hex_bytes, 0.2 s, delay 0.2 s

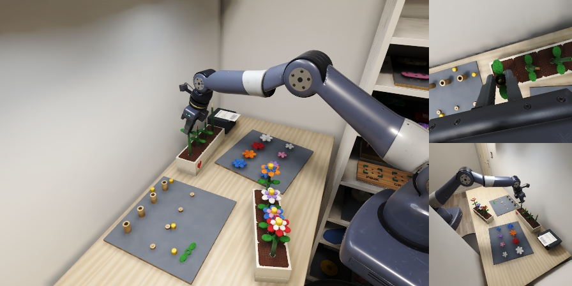R -104 536 867, -34 93 17, 43 -1 90, 20. Base. Camera 733, 0 57 82, 100 1 0

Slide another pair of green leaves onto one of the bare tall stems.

7BE7FD8A4800800800E7D800800800
